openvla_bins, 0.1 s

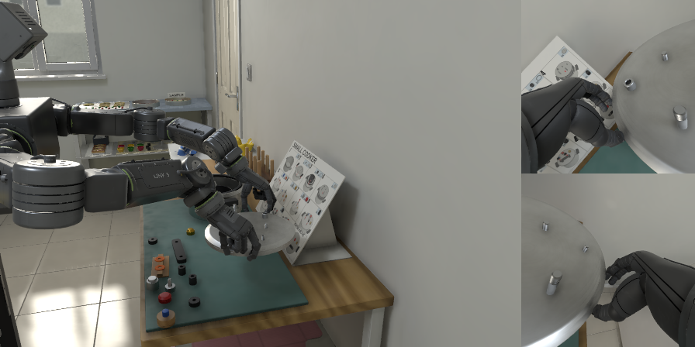R -47 172 915, 3 91 42, 95 10 -29, 40, tips 12 13 104, 20 65 105, 6 66 105, -8 34 56, -18 33 50. L -9 98 1126, 0 97 24, -100 0 1, 41, tips 12 -13 105, 20 -67 106, 6 -65 105, -8 -34 56, -18 -33 50. Base. Camera 624, 0 -94 -33

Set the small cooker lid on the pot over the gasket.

128 128 128 128 128 128 127 128 128 128 128 128 128 128 128 128 128 128 128 128 128 128 128 128 128 128 128 128 82 128 127 127 128 128 128 128 128 128 128 128 128 128 128 128 128 131 129
